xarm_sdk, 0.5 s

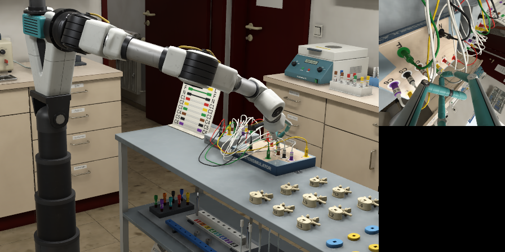R 736 -376 98, 64 45 -62, 50 36 78, 33, tips 0 53 154, 7 3 198, -7 3 198. Base. Camera -838 -1829 763, 60 75 -28, 79 -62 2
arm.set_servo_cartesian([736.5, -375.9, 97.9, 128.4, 0.2, 125.3])
arm.set_gripper_position(160)
arm.move_thumb(0.0, 53.2, 154.0)
arm.move_index(7.0, 3.1, 197.7)
arm.move_middle(-6.9, 3.2, 197.7)
base.move(0.0, 0.0, 0.0)

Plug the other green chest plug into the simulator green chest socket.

arm.set_servo_cartesian([733.9, -380.6, 97.3, 128.5, -0.2, 125.4])
arm.set_gripper_position(84)
arm.move_thumb(0.0, 53.1, 154.1)
arm.move_index(-2.4, 2.5, 194.6)
arm.move_middle(3.5, 2.1, 194.5)
